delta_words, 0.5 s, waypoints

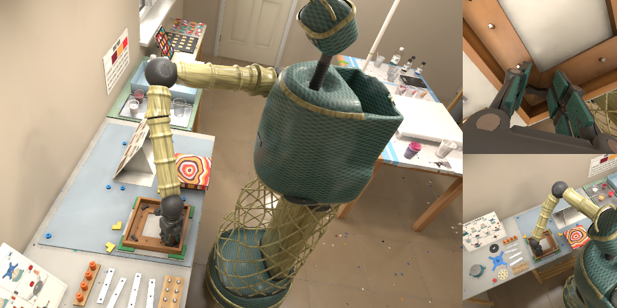R -59 1213 732, 1 100 1, 77 -1 64, 37. Base. Camera 2067, 11 68 72, 99 -16 0

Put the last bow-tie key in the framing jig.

R left 10 up 41 away 46 ccw 5 open 3 B500500500
